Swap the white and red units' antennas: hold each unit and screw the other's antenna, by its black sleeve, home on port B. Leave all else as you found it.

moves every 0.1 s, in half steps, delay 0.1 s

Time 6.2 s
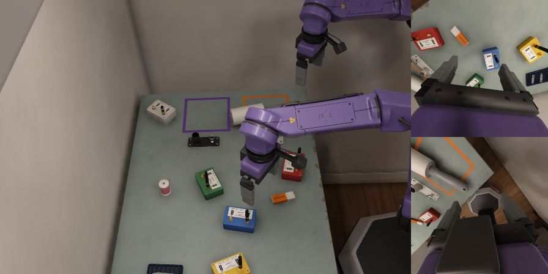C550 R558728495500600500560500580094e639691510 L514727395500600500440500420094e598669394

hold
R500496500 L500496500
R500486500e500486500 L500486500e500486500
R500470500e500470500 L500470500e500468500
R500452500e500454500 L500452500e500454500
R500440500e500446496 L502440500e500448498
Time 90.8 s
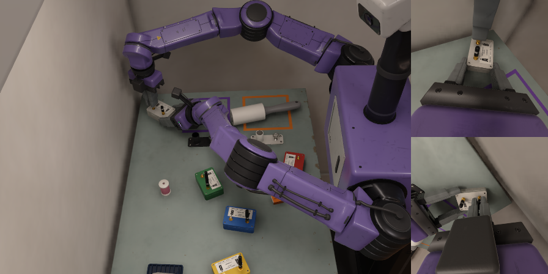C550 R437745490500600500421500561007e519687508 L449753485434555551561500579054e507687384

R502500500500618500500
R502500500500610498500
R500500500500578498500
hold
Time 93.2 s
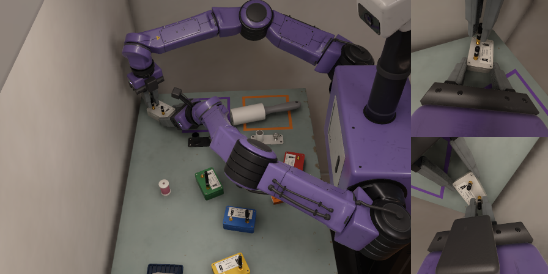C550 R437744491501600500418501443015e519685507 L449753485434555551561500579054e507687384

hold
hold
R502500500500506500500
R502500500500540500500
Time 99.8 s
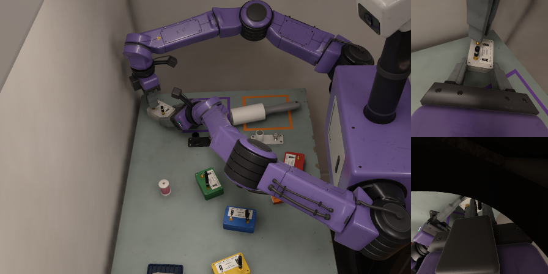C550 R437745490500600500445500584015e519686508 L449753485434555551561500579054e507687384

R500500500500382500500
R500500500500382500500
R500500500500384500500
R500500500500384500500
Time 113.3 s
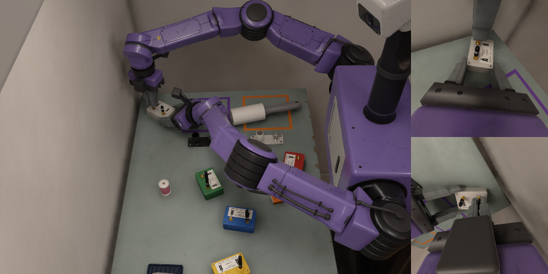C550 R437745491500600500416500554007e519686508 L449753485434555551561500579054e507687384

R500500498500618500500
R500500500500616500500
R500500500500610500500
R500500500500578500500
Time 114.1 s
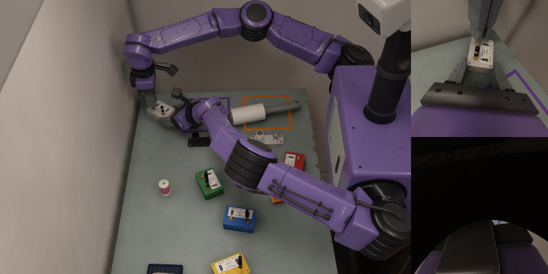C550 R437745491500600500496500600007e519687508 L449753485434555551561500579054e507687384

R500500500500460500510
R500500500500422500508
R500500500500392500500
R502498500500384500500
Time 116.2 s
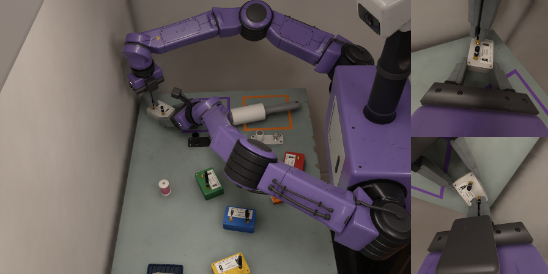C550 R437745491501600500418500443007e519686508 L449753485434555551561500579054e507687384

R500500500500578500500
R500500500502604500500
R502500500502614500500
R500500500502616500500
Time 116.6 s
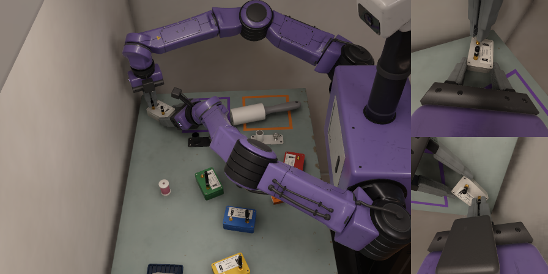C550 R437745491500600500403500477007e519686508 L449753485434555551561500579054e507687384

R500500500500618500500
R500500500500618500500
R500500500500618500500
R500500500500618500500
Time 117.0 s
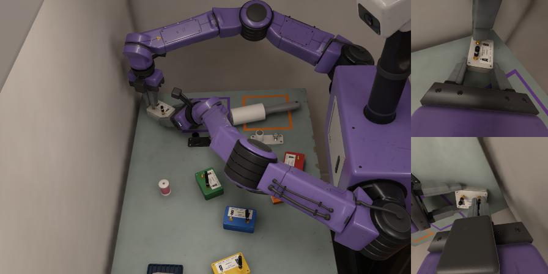C550 R437745491500600500411500546007e519686508 L449753485434555551561500579054e507687384

R500500500500618500500
R500500500500618500500
R500500500500610500500
R502500500500578500500
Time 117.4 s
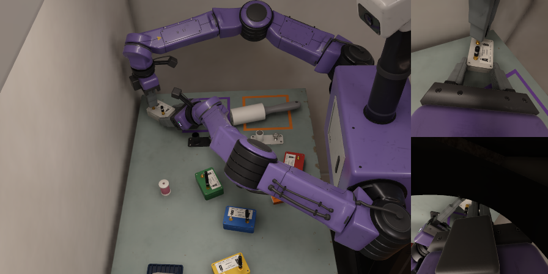C550 R437745491500600500463500593007e519687508 L449753485434555551561500579054e507687384

hold
hold
hold
hold
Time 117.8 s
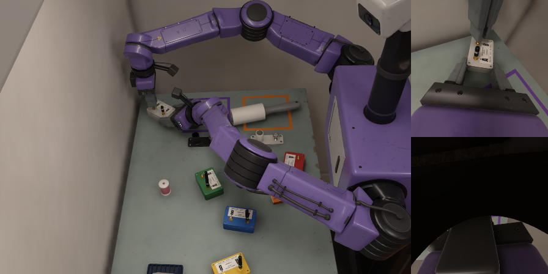C550 R437745491500600500496500600007e519687509 L449753485434554551561500579054e507687384

R500500498500460498510
R500500498500422498509
R500500500500392500500
R500500500500384500500
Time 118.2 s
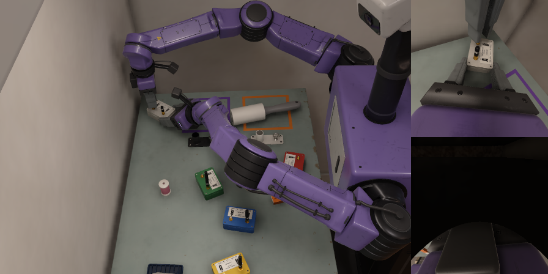C550 R437745490501600500477500597016e519687508 L449753485434555551561500579054e507687384

R500498500500382500500
R500500500500382500500
R500500500500382500500
R500500500498382500500
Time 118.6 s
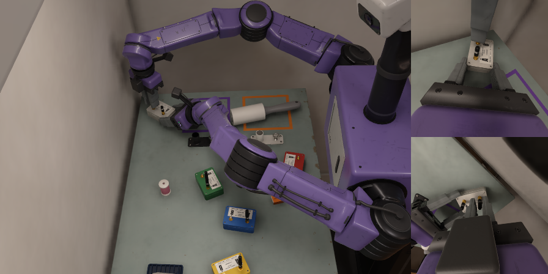C550 R437745491501600500419501559016e519687508 L449753485434555551561500579054e507687384

R500498500498382500500
R500498500500384502500
R500500500500384502500
R500500500500390500500
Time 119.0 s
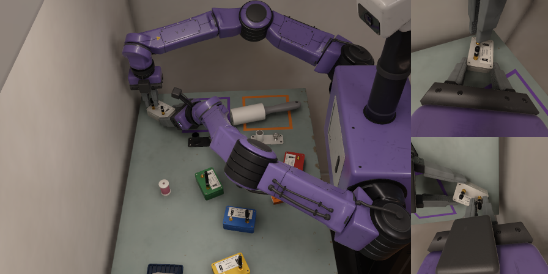C550 R437745491501600500400501492016e519686508 L449753485434555551561500579054e507687384

R500500500500422500500
R500500498500460500500
hold
R502500500500498500484
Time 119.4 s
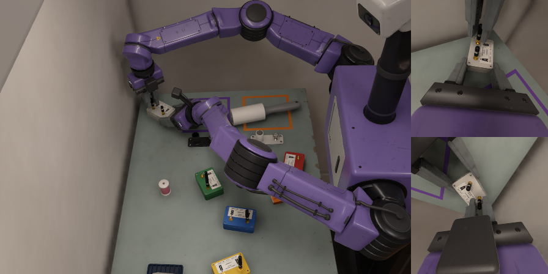C550 R437745491501600500417501444016e519686508 L449753485434555551561500579054e507687384

hold
hold
hold
R500500500500506500500
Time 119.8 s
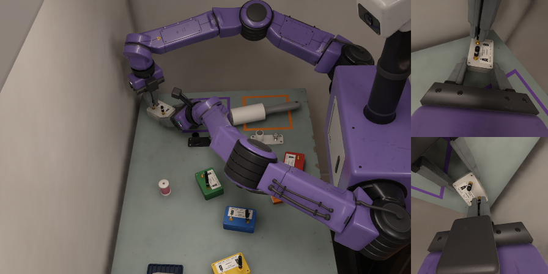C550 R437745490500600500418500443007e519686508 L449753485434555551561500579054e507687384

R500500500500540500500
R500500500500578500500
R500500500500604500500
R500500500502614500500
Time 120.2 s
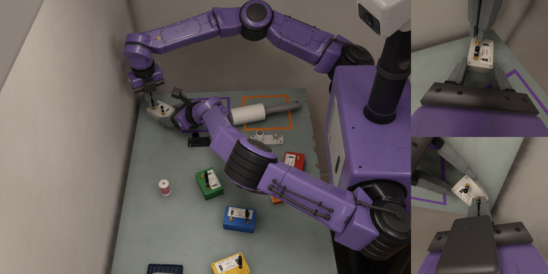C550 R437745490500600500405500469007e519686508 L449753485434555551561500579054e507687384

R500500500502616500500
R500500500500618500500
R500500500500618500500e500496498
R500500500500618498500
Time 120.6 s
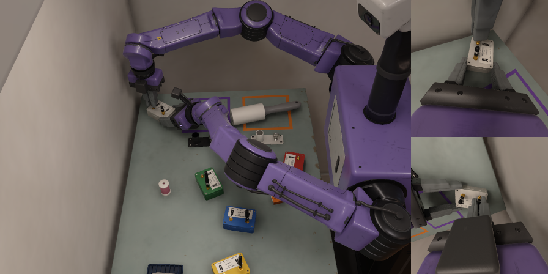C550 R437745491500600500407500538007e519687508 L449753485434555551561500579054e507687384

R500500500500618498500
R500500500500618500500
R502500500500618500500
R502500500500610500500
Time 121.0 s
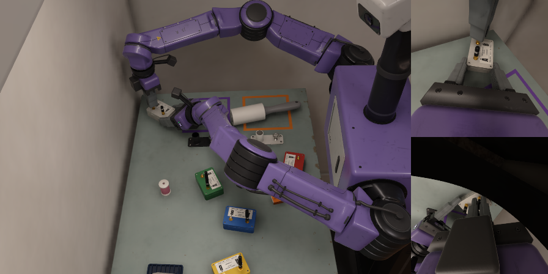C550 R437745491500600500455500589007e519686508 L449753485434555551561500579054e507687384

R502500500500578498500
hold
hold
R500500498500502500500
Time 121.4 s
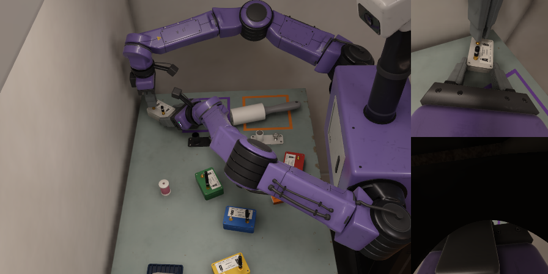C550 R437745491500600500496500600007e519686508 L449753485434555551561500579054e507687384

hold
hold
R500500500500460500510
R500500500500420500508
R500498500500392500500
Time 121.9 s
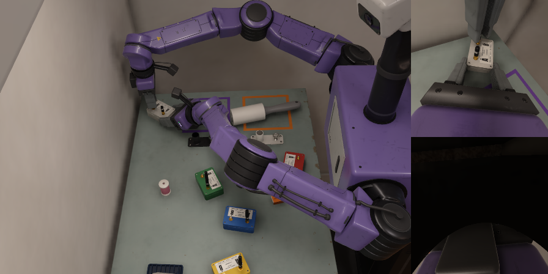C550 R437745490500600500485500599017e519686508 L449753485434555551561500579054e507687384

R500498500500384500500
R502498500500384500500
R502500500500382500500
R500500500500382500500
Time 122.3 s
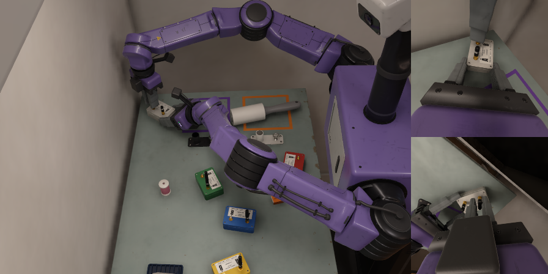C550 R437745490500600500425500566015e519686508 L449753485434555551561500579054e507687384

R500500500500382500500
R500500500500382500500
R500500500500384500500
R500498500500384500500
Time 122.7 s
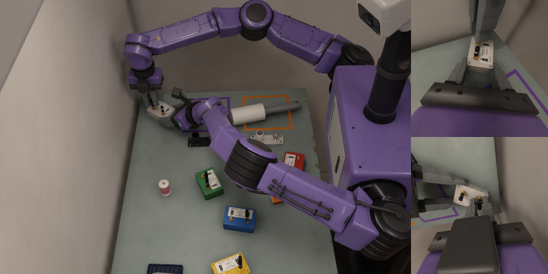C550 R437745491501600500400501501015e519686508 L449753485434555551561500579054e507687384

R500498500500390500500
R500498500498422500500
R500500500500460500500
hold
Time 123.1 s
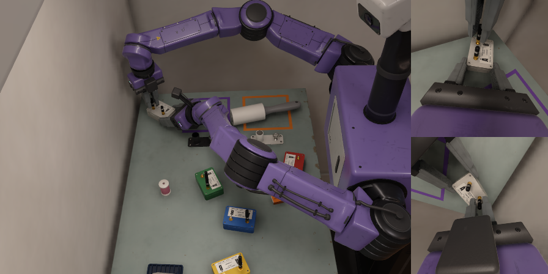C550 R437745490501600500416501446015e519686507 L449753485434555551561500579054e507687384

R500500500500498500484
hold
hold
hold
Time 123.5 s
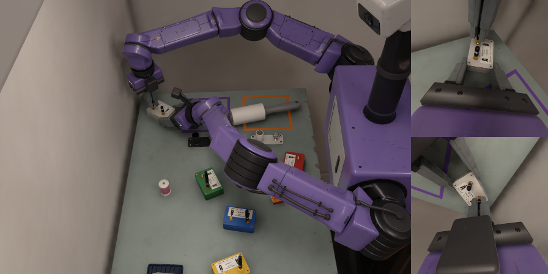C550 R437745491501600500418500443007e519686507 L449753485434555551561500579054e507687384

R500500500500506500500
R500500500500540500500
R500500500500578500500
R502500500500604500500
R502500500502614500500
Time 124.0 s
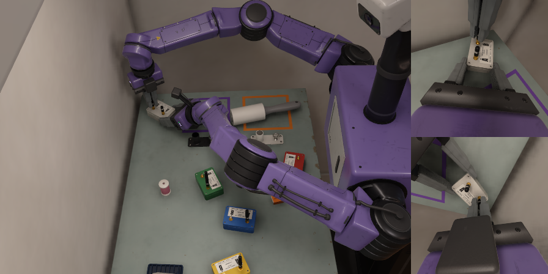C550 R437745491501600500408500461007e519686507 L449753485434555551561500579054e507687384

R500500500502616500500
R500500498500618500500
R500500498500618500500
R500500500500618500500
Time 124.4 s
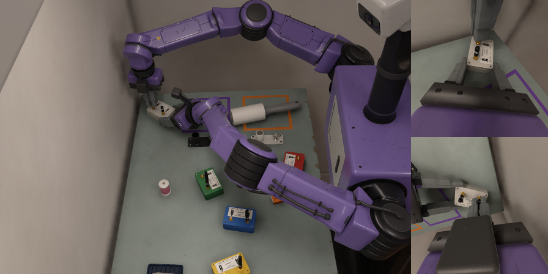C550 R437745491500600500404500529007e519686508 L449753485434555551561500579054e507687384

R500500500500618500500
R500500500500618500500
R500500500500616500500
R500500500500610500500
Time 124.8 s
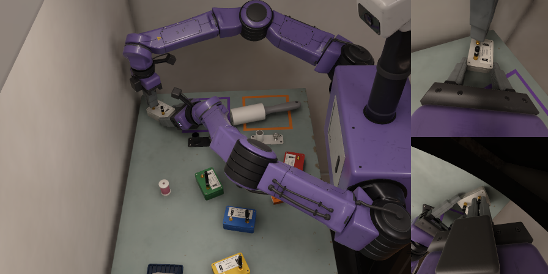C550 R437745491500600500447500585007e519686508 L449753485434555551561500579054e507687384

R500500500500578500500
hold
hold
R500500500500502500500
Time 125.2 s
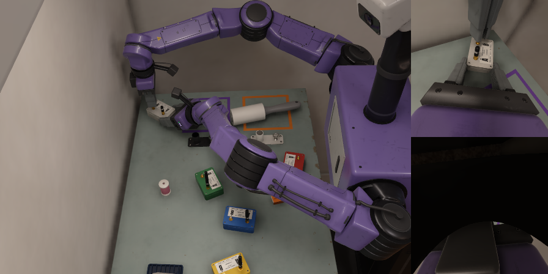C550 R437745491500600500495500600007e519687508 L449753485434555551561500579054e507687384

hold
R500500500500494500510
R500500500500460500508
R500498500500422500500
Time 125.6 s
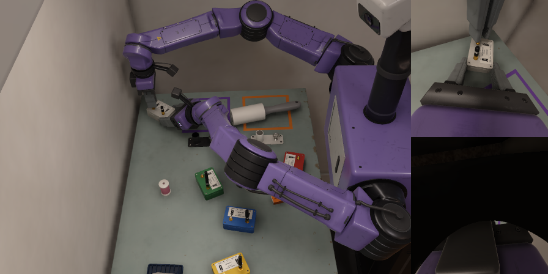C550 R437745491500600500495500600017e519687508 L449753485434554551561500579054e507687384

R500498498500396500500
R502498498500386500500
R502500498500384500500
R500500500500382500500
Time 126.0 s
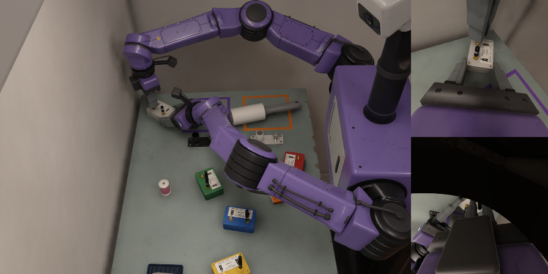C550 R437745490500600500445500584015e519686508 L449753485434555551561500579054e507687384

R500500500500382500500
R500500500500382500500
R500500500500382500500
R500500500500382500500
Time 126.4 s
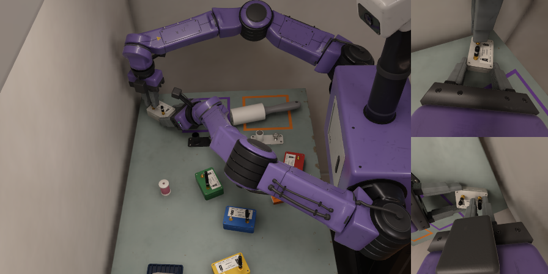C550 R437745490500600500404500528015e519686508 L449753485434555551561500579054e507687384

R500498500500382500500
R500498500498390500500
R500498500498422500500
hold
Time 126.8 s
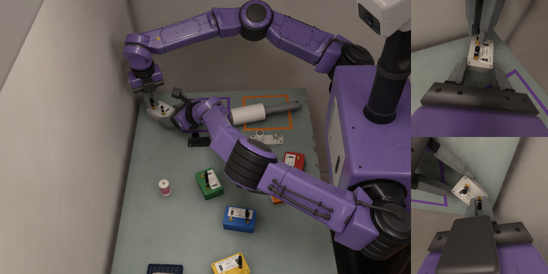C550 R437745490501600500409501459015e519686507 L449753485434555551561500579054e507687384

hold
R502500500500498500485
hold
hold
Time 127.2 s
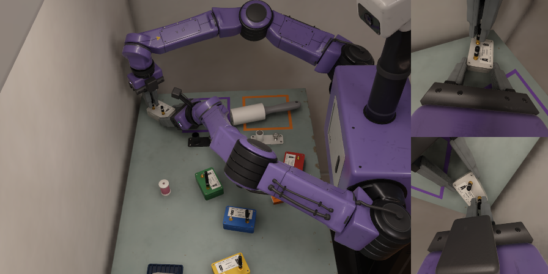C550 R437745491501600500418500443008e519686508 L449753485434555551561500579054e507687384

R500500500
R500500500500508500500
R500500500502540500500
R500500500502578500500
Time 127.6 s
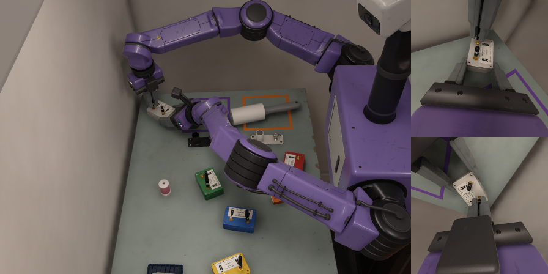C550 R437745491501600500416500446007e519686508 L449753485434555551561500579054e507687384

R500500500502604500500
R500500500500614500500
R500500500500616500500
R500500500500618500500
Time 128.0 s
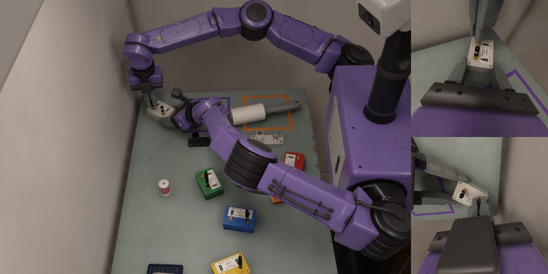C550 R437745491500600500400500503007e519686508 L449753485434555551561500579054e507687384

R502500500502618500500
R502500500502618498500
R500500500500618498500
R500500500500618500500
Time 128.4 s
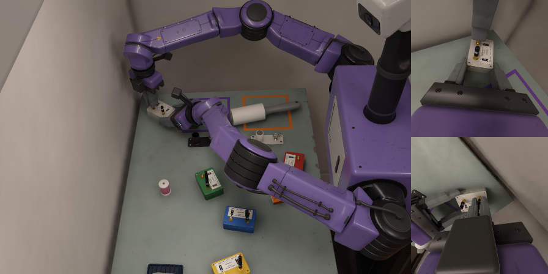C550 R437745491500600500426500568007e519686508 L449753485434555551561500579054e507687384

R500500498500616500500
R500500500500610500500
R500500500500578498500
hold
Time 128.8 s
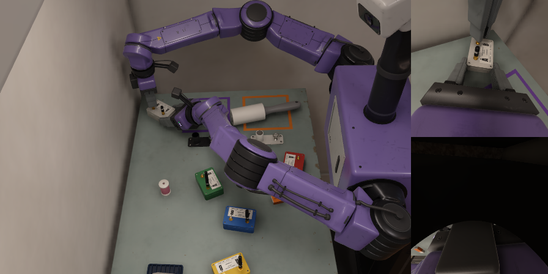C550 R437745491500600500486500599007e519687508 L449753485434555551561500579054e507687384

hold
R502500500500502500500
hold
hold
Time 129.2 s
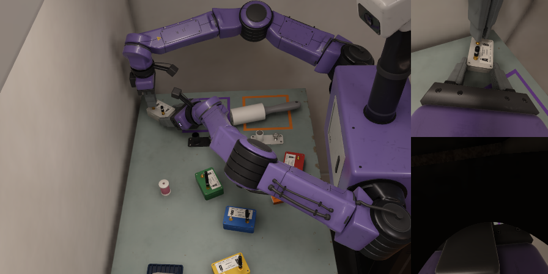C550 R437745491500600500496500600007e519687508 L449753485434555551561500579054e507687384

hold
R500500500500454500510
R500500500500408500508
R500500500500374500500
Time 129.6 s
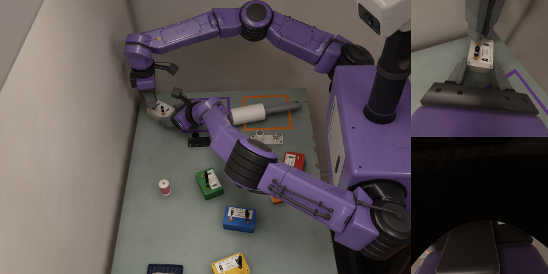C550 R437745491500600500483500599017e519687508 L449753485434555551561500579054e507687384

R500500498500364500500
R500498498500362500500
R500498498500370500500
R500498500500408500500
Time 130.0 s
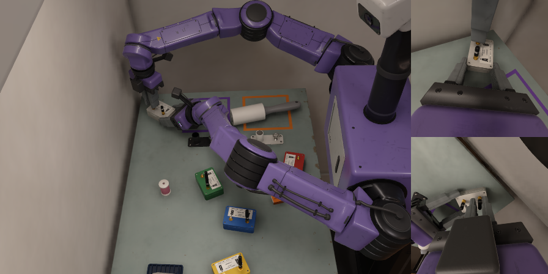C550 R437745491500600500417500555015e519687508 L449753485434555551561500579054e507687384

R500500500500452500500
hold
R500500500500498500484
hold
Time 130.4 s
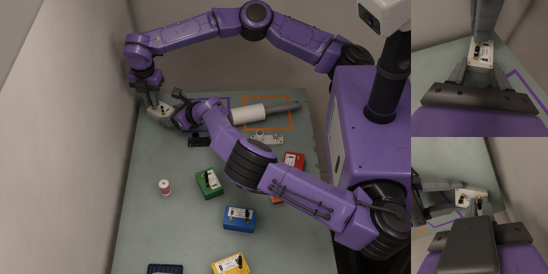C550 R437745490501600500404501528015e519686508 L449753485434555551561500579054e507687384

hold
hold
R502500500500508500500
R502500500500546500500
R500500500500590500500
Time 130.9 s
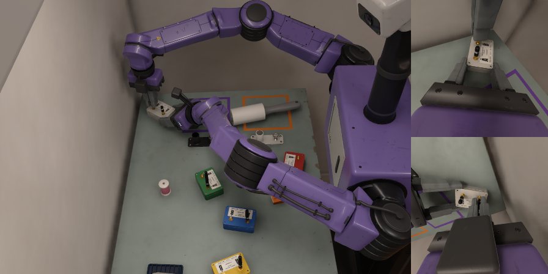C550 R437745491500600500405500531007e519686508 L449753485434555551561500579054e507687384

R500500500500622500500
R500500500500634500500
R500500500500638500500
R500500500500632498500
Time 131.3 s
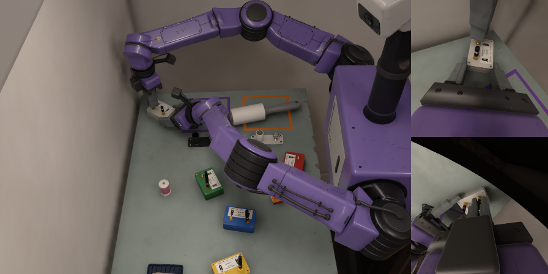C550 R437745491500600500447500585008e519687508 L449753485434555551561500579054e507687384

R500500500500592498500
R500500500500548500500
hold
hold
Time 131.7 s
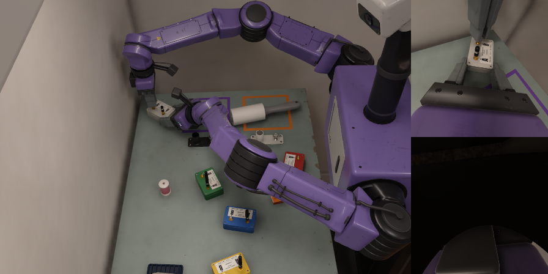C550 R437745491500600500495500600008e519687508 L449753485434555551561500579054e507687384

hold
R502500500500500500510
R502500498500500500508
hold
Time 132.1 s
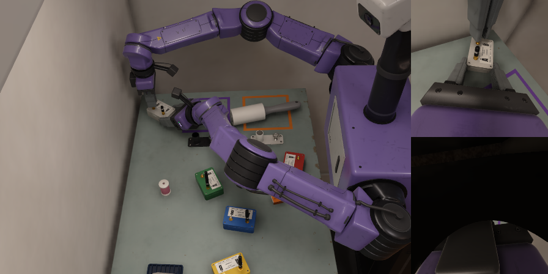C550 R437745491500600500496500600016e519687508 L449753485434554551561500579054e507687384

hold
R500496500500498500500
R500484500500484500500
R500470500500470500500
R500460500500458500500
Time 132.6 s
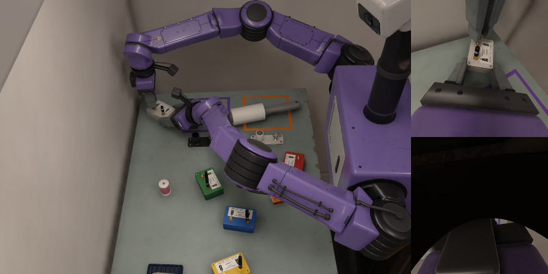C550 R437744491500600500494500600015e519687508 L449753485434555551561500579054e507687384

R500460500500456500500
R500472500500462500500
R500486500500470500500
R500496500500482500500
